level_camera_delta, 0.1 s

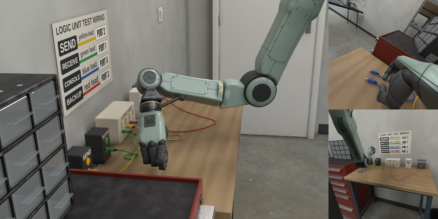R -22 536 1022, 15 99 -2, -11 0 -99, 5, tips 22 39 129, 24 73 130, 8 52 89, -13 48 80. Base. Camera 1438, -1 33 94, 100 4 0

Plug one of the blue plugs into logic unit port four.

R503510489500486499501t500500500i499500500m500500500r500500500 B500500500
